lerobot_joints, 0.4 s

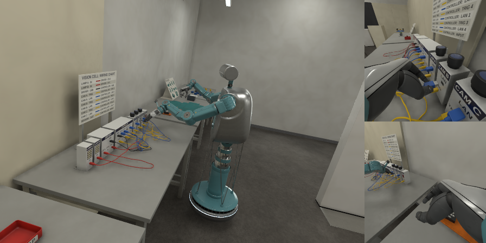R joints 53 50 -2 67 92 -98 -6, 516 -402 233, -22 63 -74, 94 34 0, 16, tips 15 25 124, 15 69 125, 7 43 74. L joints 62 7 -49 62 -13 -96 137, 689 210 105, 66 5 -75, 4 -100 -3, 2, tips 17 -35 124, 16 -61 125, 7 -45 63. Torso joints 297. Base. Camera 103 1814 694, 16 -94 -31, -97 -22 14
{"right_j1.pos": 53.0, "right_j2.pos": 49.9, "right_j3.pos": -1.7, "right_j4.pos": 66.8, "right_j5.pos": 92.2, "right_j6.pos": -98.4, "right_j7.pos": -6.0, "right_grip.pos": 17, "right_thumb_x.pos": 14.6, "right_thumb_y.pos": 25.1, "right_thumb_z.pos": 123.8, "right_index_x.pos": 14.9, "right_index_y.pos": 68.9, "right_index_z.pos": 125.4, "right_middle_x.pos": 6.6, "right_middle_y.pos": 43.4, "right_middle_z.pos": 74.3, "left_j1.pos": 62.2, "left_j2.pos": 6.6, "left_j3.pos": -49.3, "left_j4.pos": 62.3, "left_j5.pos": -12.7, "left_j6.pos": -95.8, "left_j7.pos": 136.9, "left_grip.pos": 2, "left_thumb_x.pos": 16.8, "left_thumb_y.pos": -35.5, "left_thumb_z.pos": 123.5, "left_index_x.pos": 15.6, "left_index_y.pos": -60.6, "left_index_z.pos": 124.6, "left_middle_x.pos": 6.8, "left_middle_y.pos": -44.8, "left_middle_z.pos": 62.6, "t1.pos": 297.3, "forward.pos": 0.0, "left.pos": 0.0, "turn_left.pos": 0.0}

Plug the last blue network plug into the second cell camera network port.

{"right_j1.pos": 53.0, "right_j2.pos": 49.9, "right_j3.pos": -1.7, "right_j4.pos": 66.8, "right_j5.pos": 92.2, "right_j6.pos": -98.4, "right_j7.pos": -6.1, "right_grip.pos": 17, "right_thumb_x.pos": 14.1, "right_thumb_y.pos": 25.4, "right_thumb_z.pos": 123.8, "right_index_x.pos": 14.7, "right_index_y.pos": 68.6, "right_index_z.pos": 125.4, "right_middle_x.pos": 6.6, "right_middle_y.pos": 43.7, "right_middle_z.pos": 73.9, "left_j1.pos": 62.9, "left_j2.pos": 5.4, "left_j3.pos": -49.2, "left_j4.pos": 58.5, "left_j5.pos": -12.9, "left_j6.pos": -93.6, "left_j7.pos": 137.7, "left_grip.pos": 0, "left_thumb_x.pos": 18.8, "left_thumb_y.pos": -47.9, "left_thumb_z.pos": 119.5, "left_index_x.pos": 18.6, "left_index_y.pos": -46.1, "left_index_z.pos": 119.6, "left_middle_x.pos": 6.8, "left_middle_y.pos": -45.7, "left_middle_z.pos": 61.6, "t1.pos": 297.3, "forward.pos": 0.0, "left.pos": 0.0, "turn_left.pos": 0.0}
